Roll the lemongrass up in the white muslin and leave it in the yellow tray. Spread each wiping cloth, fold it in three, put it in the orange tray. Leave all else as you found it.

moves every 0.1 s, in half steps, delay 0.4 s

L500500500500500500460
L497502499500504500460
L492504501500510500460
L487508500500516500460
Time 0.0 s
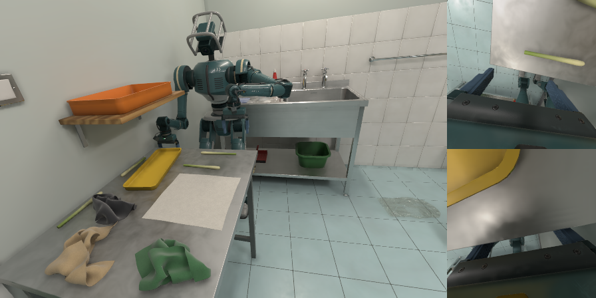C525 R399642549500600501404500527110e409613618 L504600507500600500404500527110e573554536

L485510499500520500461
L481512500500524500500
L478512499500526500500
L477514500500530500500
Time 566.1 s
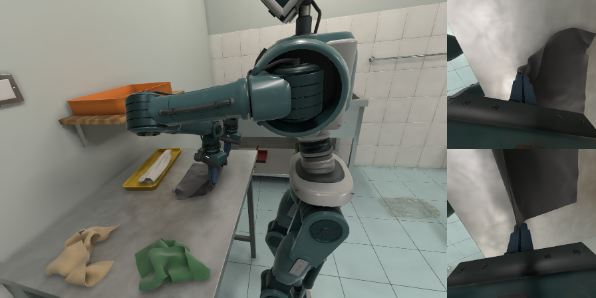C525 R492617471478597507406477526002e537538530 L479617419492600497426496567002e454529360

R521518495501500504500 L517514494500508494500
R520516495501500504500 L517514494500508494500
R516514497501500504500 L515510495501508496500
R514510497 L511510496501506496500
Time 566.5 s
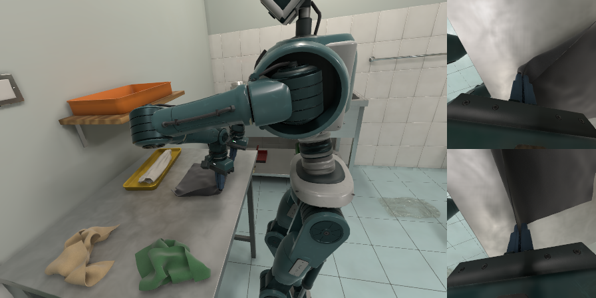C525 R498623469476597507407475526002e539542530 L484623418495600499429497571002e454536358

R508506499503500501500
Re494498500 L501504497499502498500
hold
hold
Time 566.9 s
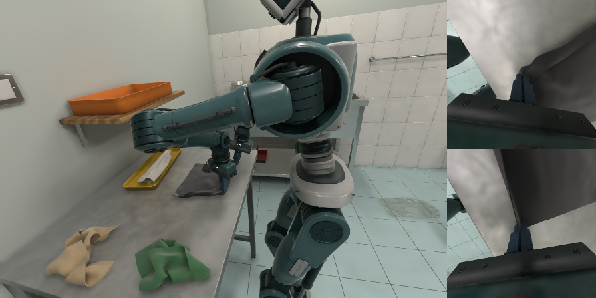C525 R502626468474596508408473526002e540544529 L487625417499600499433500575002e455538358

hold
hold
hold
L501500496500500500532
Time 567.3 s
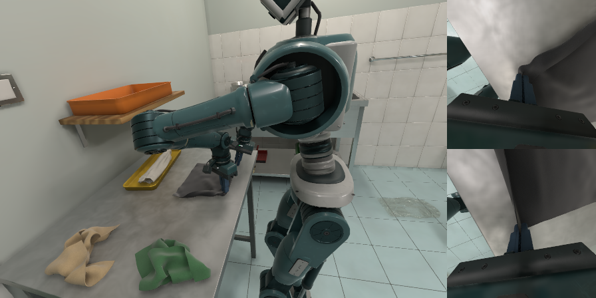C525 R502626468473596508408472526002e540544529 L488625417500600500435500576002e455538358

L502498495
L503496497
L504496499
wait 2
L500500500
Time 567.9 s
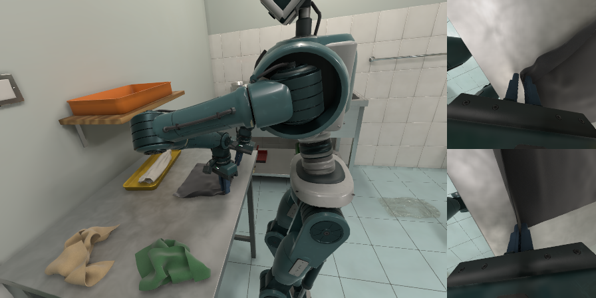C525 R502626468473596509408472526002e540544529 L488625416500600500434500576022e455538357

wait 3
L499486498500508500500
L501470497500520500500
L501458497500528500500
L501456497500532500500
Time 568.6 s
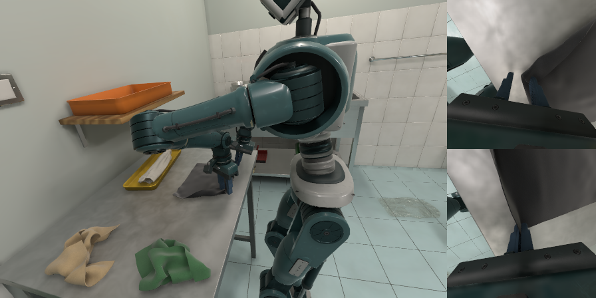C525 R502626468474596508408472526002e540544529 L489625416500600500435500576034e455537357

L499460496500536500500
L499468496500542500500e495462498
L497480497499548498500
L495488498497552499500
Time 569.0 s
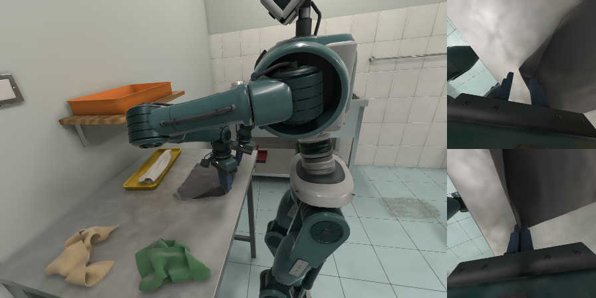C525 R502626468473596508408472526002e540544529 L489617415500600500450500586034e454532356

L494492496500554500500
L494496496500554500500
L494494496500554500500e501482504
L492494496500556500500
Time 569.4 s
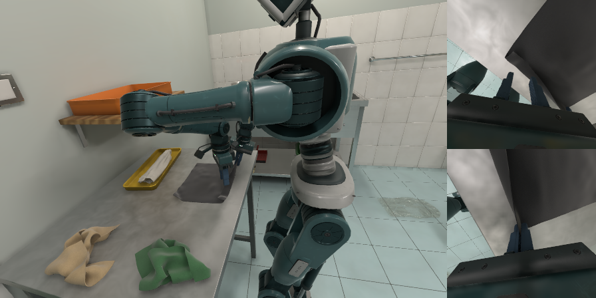C525 R502626468474596508408472526002e540545529 L488612415500600500482500598034e453525356

L494494496500556500500
L494494496500554500500
L494492496500556500500
L494494496500556500500e503482501
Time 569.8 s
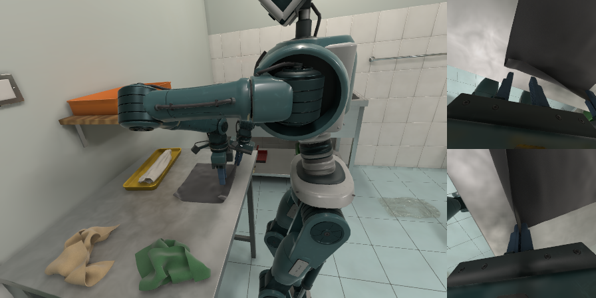C525 R502626468474596508408472526002e540544529 L487610414500600500523500597034e453522355

L495498498500554500500
L493500498500556500500
L492500496498556501500
L494502496498556501500e499484504
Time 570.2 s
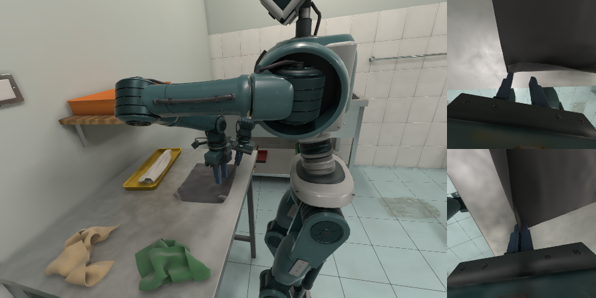C525 R502626468473596509408472526002e540545529 L486609413500600500560500580034e453519355

L495502498500556500500
L496502499500556500500
L497504497500554500500
L495502498500552500500
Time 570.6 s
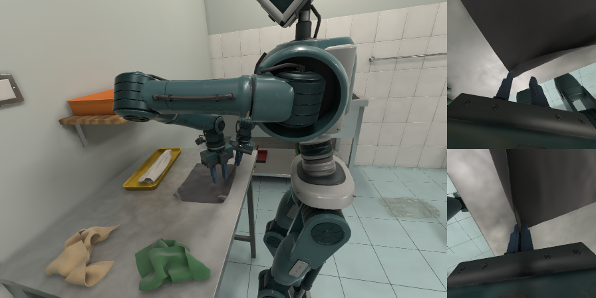C525 R502626468474596509408472526002e540545529 L484609412500600499587500549034e453516355

L495502498500548500500
L495502498500544500500
L497500499500536500500e501488502
L497500499500530500500
